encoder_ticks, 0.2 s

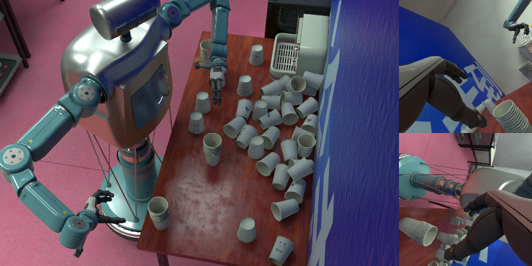R joints 71 96 -74 88 -35 103 1, 314 -443 267, 40 66 -63, -88 46 -7, 84, tips 15 -3 125, 21 96 126, 4 97 126. L joints 55 84 -89 141 73 18 -16, 345 131 241, 39 -65 -66, -38 54 -75, 84, tips 15 3 124, 21 -96 125, 4 -96 126. Torso joints 298. Base. Camera 977 -943 1614, -34 52 -78, 85 52 -3
2856,3144,1210,3046,1653,3225,2062,84,15,-3,125,21,96,126,4,97,126,2673,3008,1034,3650,2875,2257,1867,84,15,3,124,21,-96,125,4,-96,126,298,0,0,2048

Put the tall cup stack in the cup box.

2857,3138,1218,2997,1643,3265,2044,84,15,-3,125,21,96,126,4,97,126,2700,2921,1009,3657,3243,2260,1565,84,15,3,124,21,-96,125,4,-96,125,298,0,0,2048
